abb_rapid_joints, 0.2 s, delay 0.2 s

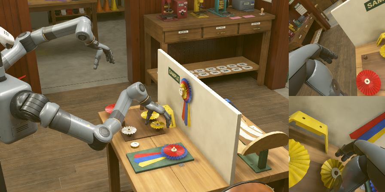R joints 36 44 -27 86 19 -90 73, 668 -372 45, -1 1 -100, 66 -75 -1, 93, tips 17 -10 123, 29 101 125, 6 99 124, -17 100 121. L joints 103 38 -65 74 -108 88 -123, 604 -55 316, 0 0 -100, -100 0 0, 96, tips 17 13 122, 29 -106 123, 6 -107 125, -18 -107 121. Torso joints 627. Base. Camera -591 -1432 990, 67 61 -43, 67 -74 -2
T_ROB_R: MoveAbsJ [35.8,43.5,-26.9,86.3,18.9,-90.5,72.6], vmax, fine, tool0;
T_ROB_R: g_MoveTo 93.0;
T_ROB_R: Set_thumb [17.4,-9.5,122.9];
T_ROB_R: Set_index [28.5,100.6,124.7];
T_ROB_R: Set_middle [5.6,99.3,124.3];
T_ROB_R: Set_ring [-17.4,100.5,121.1];
T_ROB_L: MoveAbsJ [103.4,37.7,-64.8,73.6,-107.6,87.7,-122.9], vmax, fine, tool0;
T_ROB_L: g_MoveTo 96.0;
T_ROB_L: Set_thumb [16.9,12.6,122.0];
T_ROB_L: Set_index [29.1,-106.0,123.5];
T_ROB_L: Set_middle [5.6,-106.9,124.6];
T_ROB_L: Set_ring [-18.0,-107.0,121.0];
Set_torso [627.4];
Set_base [0.0,0.0,0.0];

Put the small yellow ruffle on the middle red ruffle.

T_ROB_R: MoveAbsJ [35.6,43.4,-27.1,86.1,18.7,-90.2,72.7], vmax, fine, tool0;
T_ROB_R: g_MoveTo 74.7;
T_ROB_R: Set_thumb [17.0,0.6,123.1];
T_ROB_R: Set_index [27.6,91.1,124.7];
T_ROB_R: Set_middle [5.6,89.7,124.2];
T_ROB_R: Set_ring [-17.1,92.1,121.1];
